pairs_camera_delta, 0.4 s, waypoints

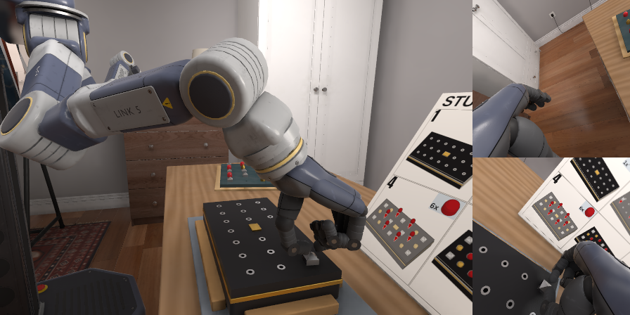R 98 123 326, 0 98 20, 97 -5 23, 0, tips 17 34 107, 19 55 108, 7 43 74, -10 40 66, -21 39 60. L -336 -175 1092, 1 98 20, -85 11 -51, 96, tips 15 12 123, 21 -106 124, 4 -106 125, -13 -107 122, -28 -104 102. Base. Camera 248, 0 -98 -21

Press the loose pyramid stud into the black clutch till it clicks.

R: position x=+0 y=+1 z=+1 grip=+1 thumb thumb_x=+0 thumb_y=+6 thumb_z=-1 index index_x=+0 index_y=-5 index_z=+0 middle middle_x=+0 middle_y=+0 middle_z=+0 little little_x=+0 little_y=+0 little_z=+0 | L: rotation rx=-0.1 ry=+0.0 rz=+0.0 | base forward=+0 left=+0 turn_left=+0.0
